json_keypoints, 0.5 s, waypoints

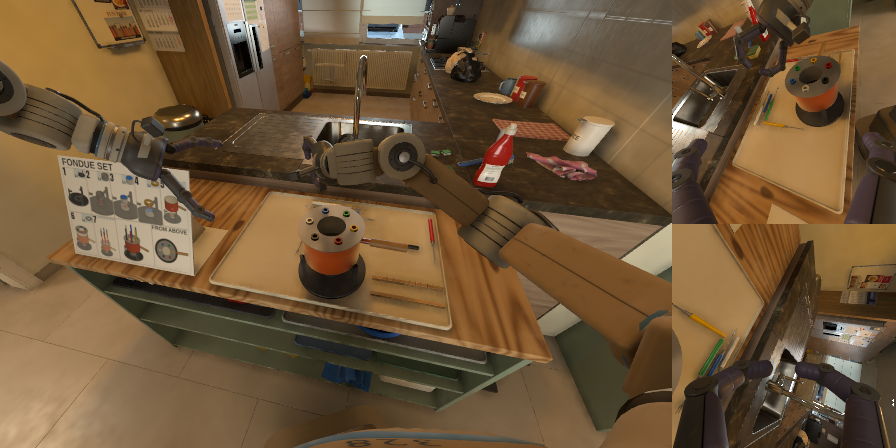R 636 -76 285, 86 23 -46, 43 16 89, 22, tips 0 -19 130, 0 19 131. L 566 125 318, 17 -76 -63, -93 8 -35, 126, tips 0 92 134, 0 -92 135. Base. Head -13 44. Camera 101 -18 588, 70 -17 -69, -23 -97 0
{"right": {"points": [533.3, -103.6, 340.4, 627.1, -79.3, 266.7, 645.3, -72.8, 303.8], "thumb": [0.0, -19.5, 130.0], "index": [0.0, 18.9, 130.8]}, "left": {"points": [546.0, 216.1, 393.2, 497.7, 131.3, 292.2, 634.1, 118.9, 343.1], "thumb": [0.0, 92.3, 134.0], "index": [0.0, -91.7, 134.9]}, "base": [0.0, 0.0, 0.000], "head": [-0.234, 0.761]}

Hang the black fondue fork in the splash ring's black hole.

{"right": {"points": [550.7, -168.2, 315.8, 637.6, -140.7, 235.0, 645.7, -111.7, 264.6], "thumb": [0.0, -20.0, 130.5], "index": [0.0, 19.3, 131.0]}, "left": {"points": [546.0, 215.9, 393.4, 497.7, 131.0, 292.4, 634.1, 118.7, 343.2], "index": [0.0, -91.7, 135.0]}, "base": [0.0, 0.1, 0.000]}
